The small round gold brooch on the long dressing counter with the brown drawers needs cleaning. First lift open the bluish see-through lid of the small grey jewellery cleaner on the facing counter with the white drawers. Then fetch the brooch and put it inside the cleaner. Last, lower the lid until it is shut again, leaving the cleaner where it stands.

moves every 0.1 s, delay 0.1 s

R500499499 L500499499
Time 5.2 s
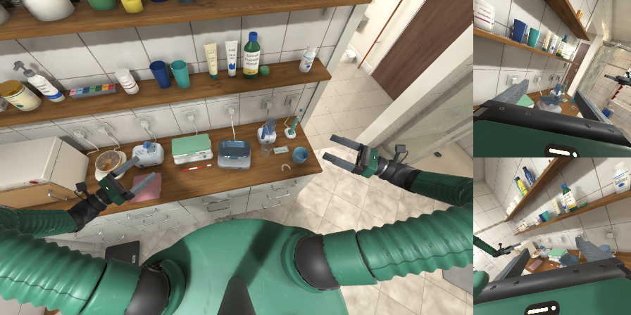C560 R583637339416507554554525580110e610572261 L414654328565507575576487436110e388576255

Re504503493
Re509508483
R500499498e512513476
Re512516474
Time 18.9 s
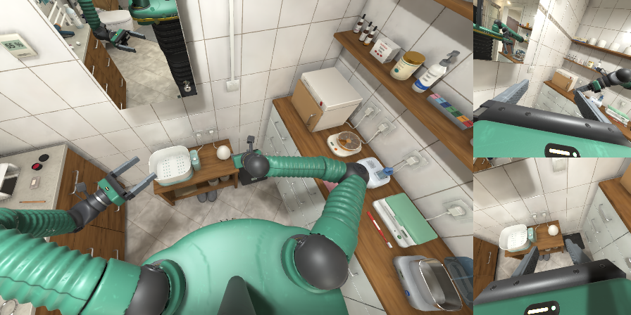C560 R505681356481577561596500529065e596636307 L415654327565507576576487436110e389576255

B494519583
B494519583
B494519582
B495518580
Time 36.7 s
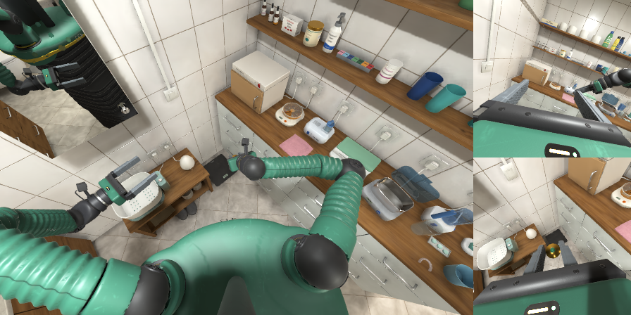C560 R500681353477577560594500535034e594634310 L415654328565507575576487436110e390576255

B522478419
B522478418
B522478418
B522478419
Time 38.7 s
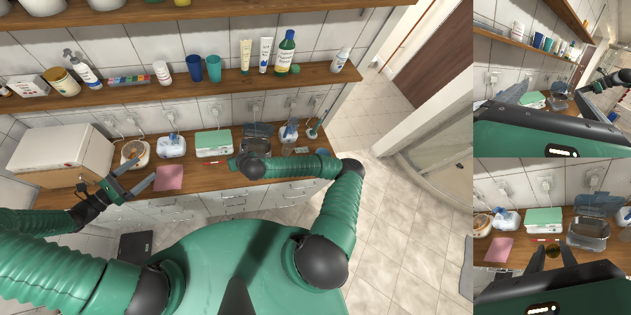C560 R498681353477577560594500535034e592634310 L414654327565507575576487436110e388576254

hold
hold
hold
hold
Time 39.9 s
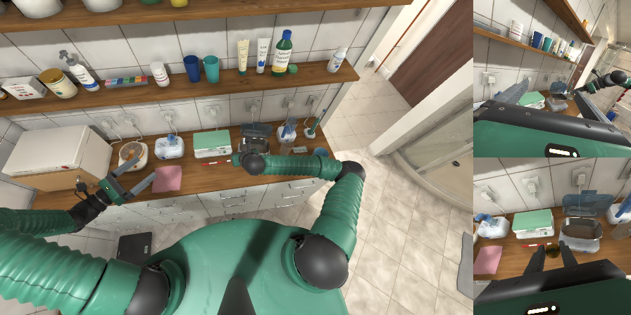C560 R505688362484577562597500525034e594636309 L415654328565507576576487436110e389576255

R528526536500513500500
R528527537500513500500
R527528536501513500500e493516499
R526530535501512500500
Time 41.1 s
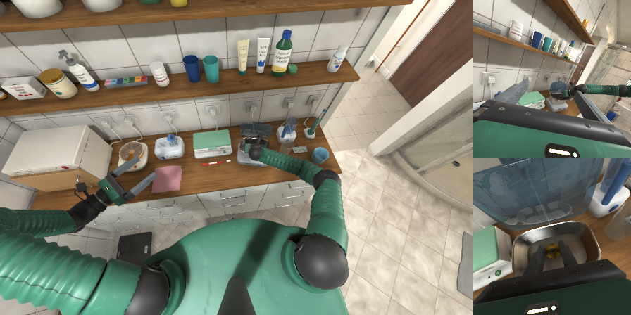C560 R528731398507578563599500489034e582653308 L415654327565507576576487436110e389576255

R500511501
R500507500
hold
hold
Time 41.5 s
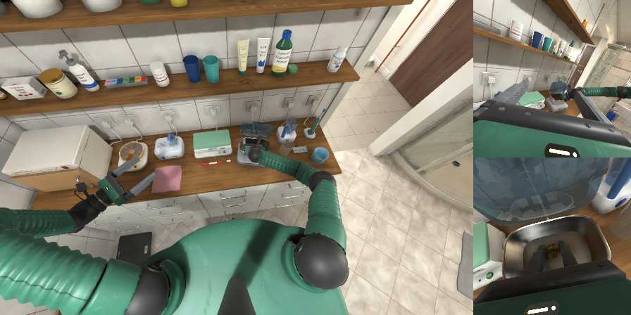C560 R528736399507577563599500489034e580656308 L415654328565507576576487436110e389576255

hold
hold
R501499500500500500500
hold
hold
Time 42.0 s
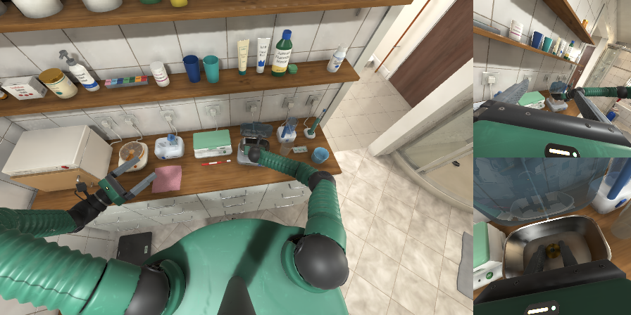C560 R528736399507577563599500489034e579656309 L415654328565507576576487436110e389576255

hold
R501499499500500500531
hold
hold
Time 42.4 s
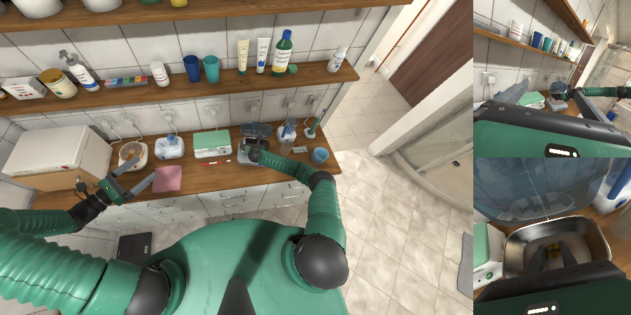C560 R528736399507577563599500489041e579656309 L415654328565507576576487436110e389576255

hold
hold
R500495497
R500488495
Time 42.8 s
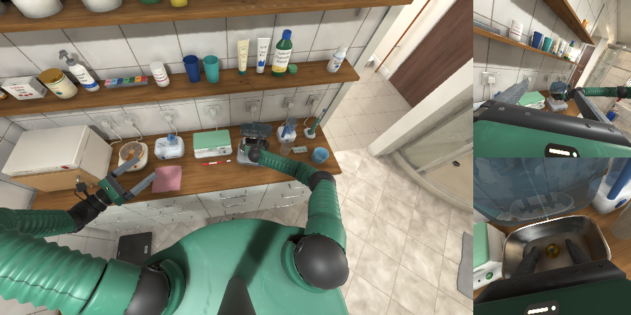C560 R528736399507577563599500489065e579656309 L415654328565507576576487436110e389576255

R500478494
R501469493
R501463494
R501459496501500500500
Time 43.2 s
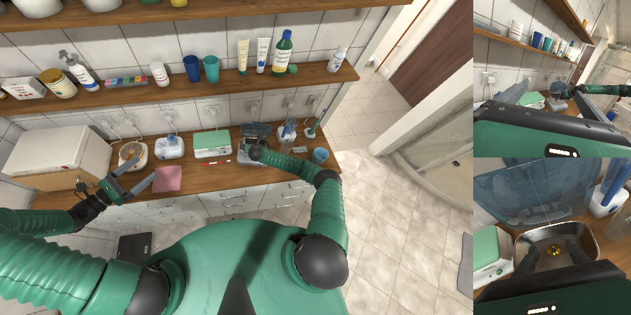C560 R527726396507577563599500489065e583652309 L415654327565507575576487436110e389576255

R501457499503500500500
R501457503504500500500
R502457506504500499500e505485503
R502457507505500499500
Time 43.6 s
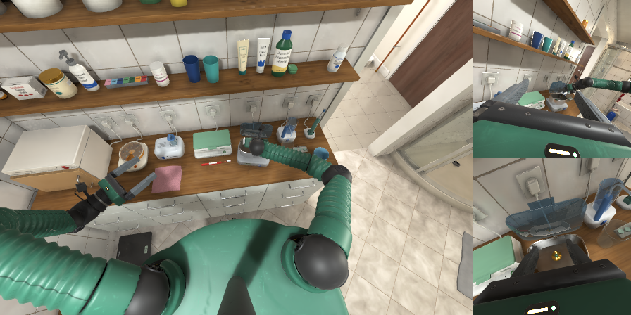C560 R528708397507574567599500489065e588645310 L415654328565507575576487436110e388576255

R503457509506501499500
R503458512506501499500
R503471518506500499500
R503488526506500500500
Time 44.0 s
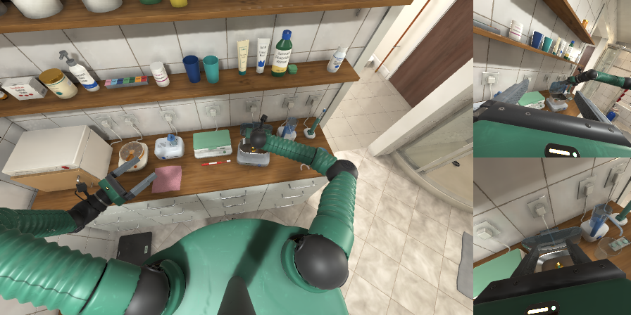C560 R528691402508568572599500489065e589638311 L415654328565507575576487436110e388576255

R503501526505500500500
R504507520
R503508512
R502506507
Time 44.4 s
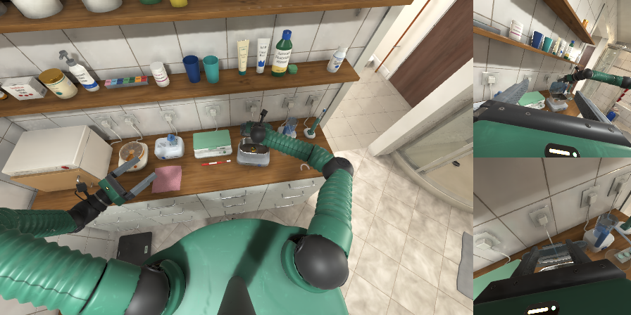C560 R530692412509565576599500489065e586638313 L415655327565507576576487436110e388576255

R501503503
R501500500
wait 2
R501499499500500500482
hold
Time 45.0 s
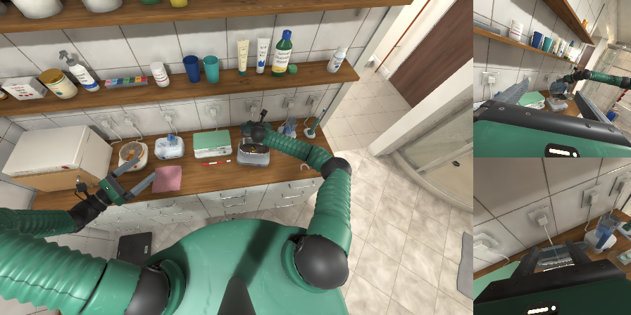C560 R530694413509565576599500489065e585638314 L415654327565507576576487436110e388576255

hold
hold
hold
hold
R501499499500500500496
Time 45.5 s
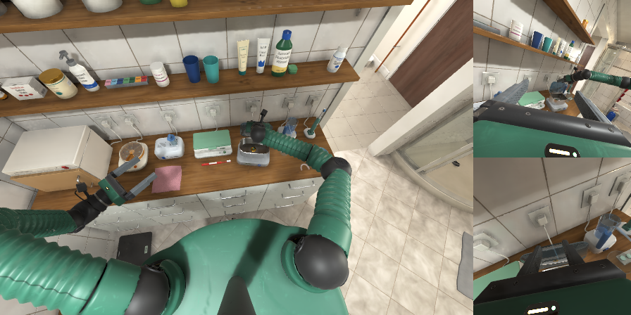C560 R530694413509565576599500489050e585638314 L415654327565507576576487436110e388576255

hold
R500499497
R500497492
R499496485
R499497478498499501500
R498500473e509505493
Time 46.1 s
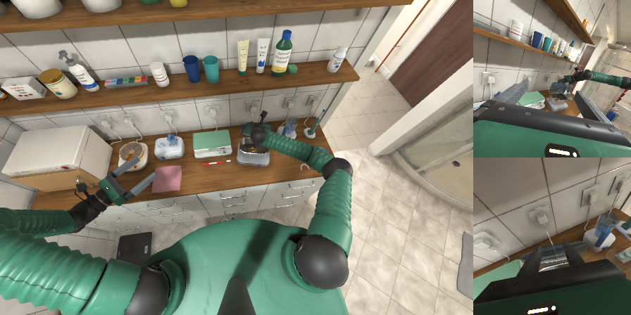C560 R529693410509565576599500489050e586638312 L415655327565507575576487436110e388576254

R498504468498500500500e507508493
R497509465497501500500
R497514466
R497519468497500500507
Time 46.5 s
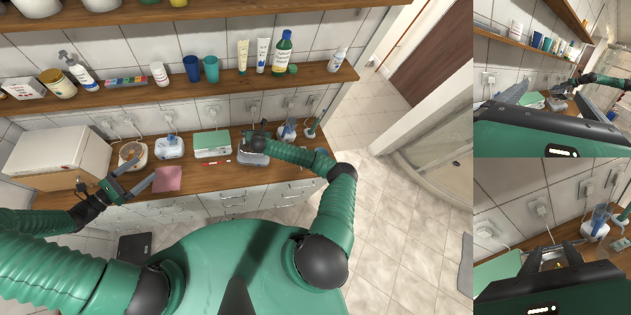C560 R528695398508567574599500489050e590641309 L415654327565507575576487436110e388576255

R497524471496500500505
R498527474496500500500
R498530479497499500500
R498530483497500500500
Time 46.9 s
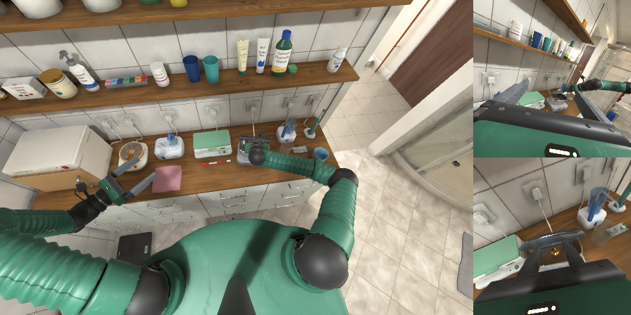C560 R527705386508569572599500489050e592646306 L415654328565507575576487436110e388576255

R499528488497500501500
R500524493
R501519496498500500500
R501515497
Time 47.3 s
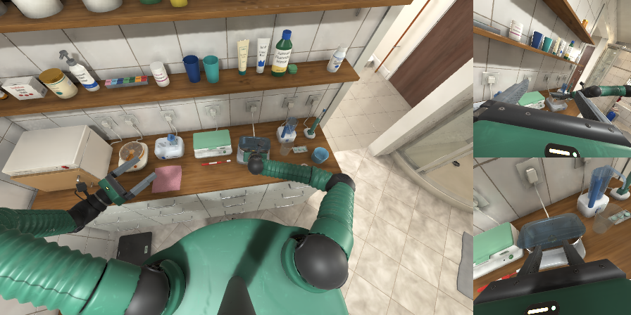C560 R526716381507572570599500489050e592651304 L415654328565507576576487436110e388576255

R501511498
R501509499499500500500
R501507500
R501505500
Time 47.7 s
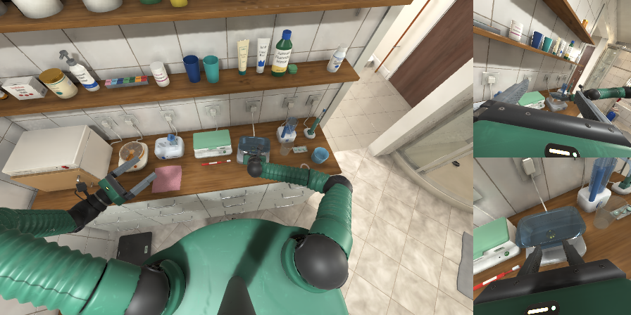C560 R526722380508572569599500489050e591653303 L415654328565507576576487436110e388576255

R501503500
R501502500499500500500
R501502500
hold
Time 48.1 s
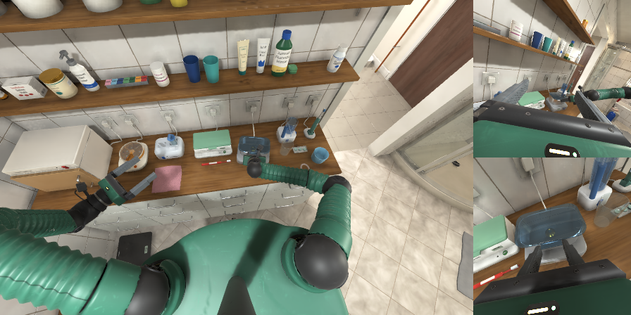C560 R526724380508573568599500489050e590654303 L415654328565507576576487436110e389576255

R501501500
R501501500
R501501500
R501501500
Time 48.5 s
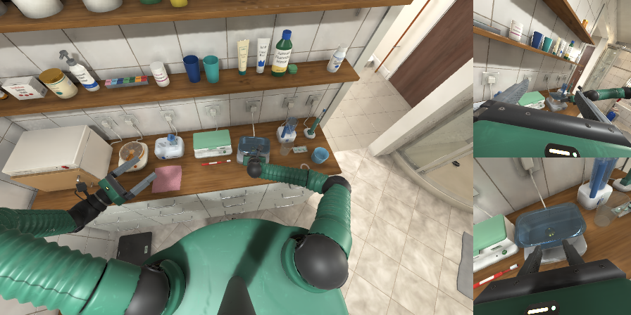C560 R526724380508573568599500489050e590654303 L415654328565507576576487436110e388576255

R501502501
hold
hold
hold
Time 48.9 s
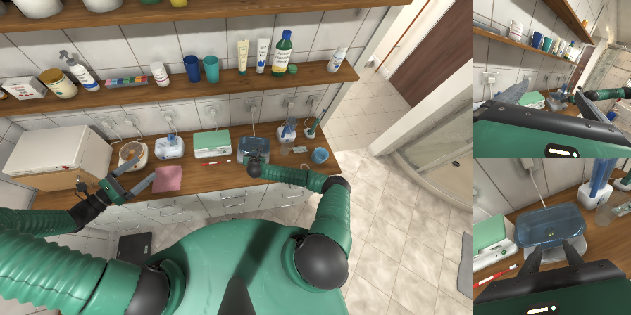C560 R526725380508573568599500489050e590654304 L415654328565507576576487436110e388576256

R501500500
hold
hold
hold
R501500500500500500515
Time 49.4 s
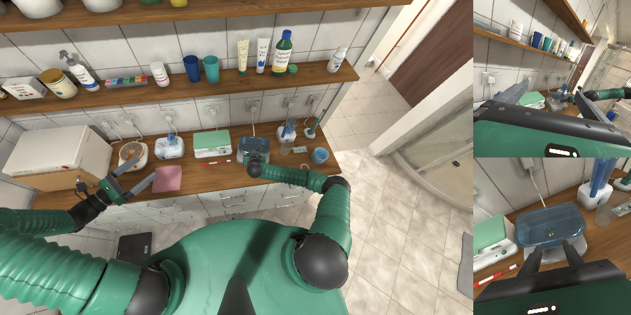C560 R526725380508573568599500489050e590654303 L415654328565507576576487436110e388576255

hold
hold
hold
R501498497
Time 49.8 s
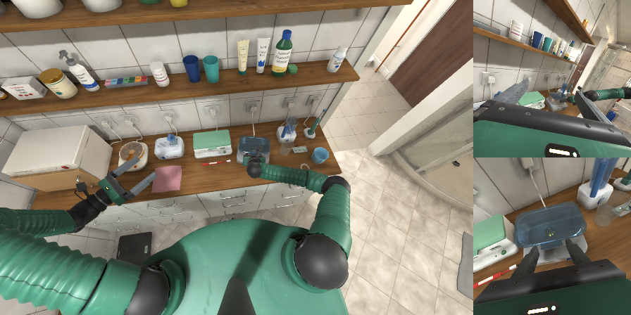C560 R526725379508573568599500489065e590654303 L415654328565507576576487436110e388576255

R500495490
R499490483499499501500
R496481478499497501500
R493472476499495500500
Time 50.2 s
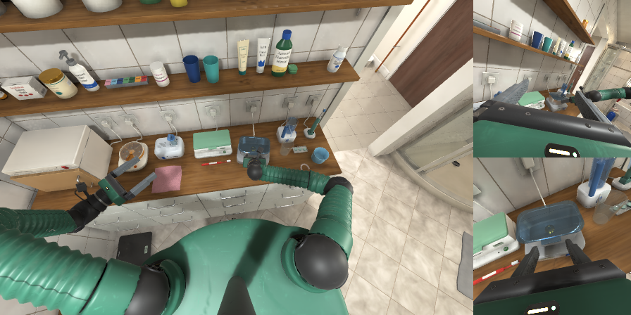C560 R525722375506574567600500490065e592654302 L415654328565507575576487436110e389576255

R490462478499492500500
R487454482498489500500
R486450485498488500500
R486450485498487500500
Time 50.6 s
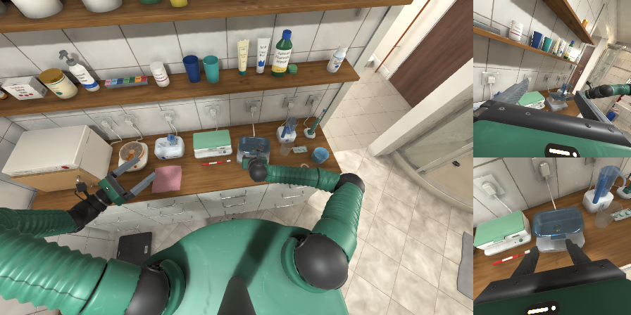C560 R520706367498575566600500503065e597646302 L415654328565507575576487436110e388576255

R486453486498488500500e507474504
R487456487498489500500e506477503
R490463489498491500500e503480503
R493471491499493500500
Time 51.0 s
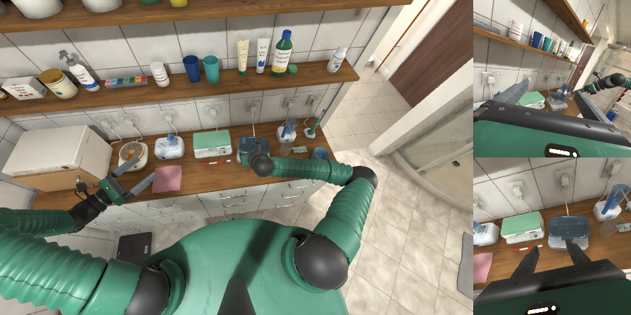C560 R515687361487576563598501520065e600635304 L415654328565507575576487436110e388576255

R496483495499496500500
hold
R500499499500499500500
hold
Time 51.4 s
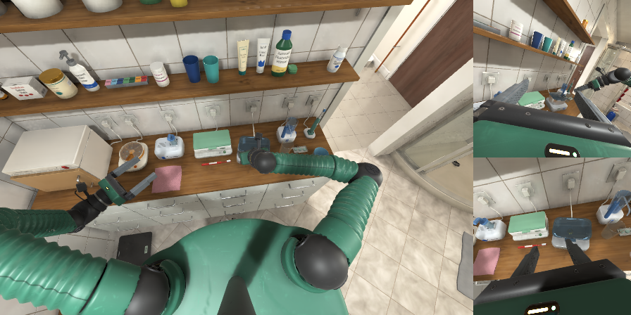C560 R513681360484577562597501525065e601630304 L415654328565507576576487436110e388576255

hold
hold
hold
hold
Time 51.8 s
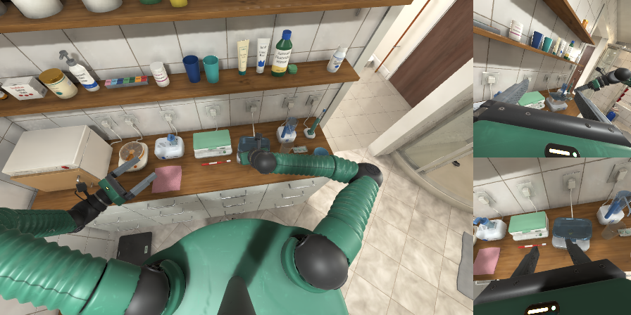C560 R513681360484577562597501525065e601630304 L415654328565507576576487436110e388576255

hold
hold
hold
hold
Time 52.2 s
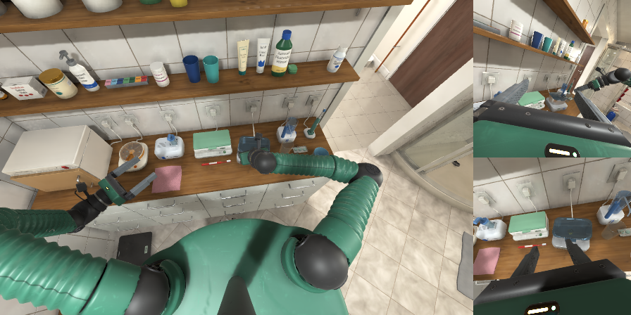C560 R513681360484577562597501525065e601630304 L415654328565507576576487436110e388576255

done
